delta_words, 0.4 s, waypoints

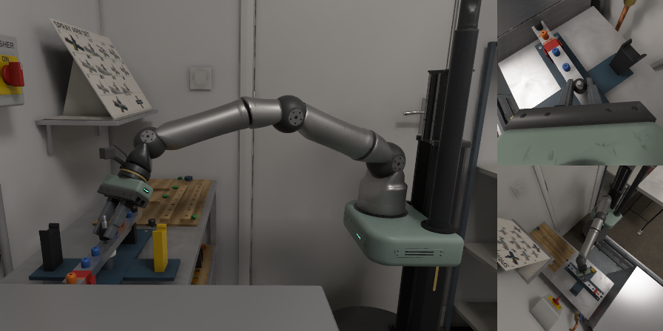R -301 309 696, -31 77 -56, -87 0 49, 23. Base. Camera 403, 0 23 97, 100 -1 0

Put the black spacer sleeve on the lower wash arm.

R down 12 tipaway 0 close 23 B500500500
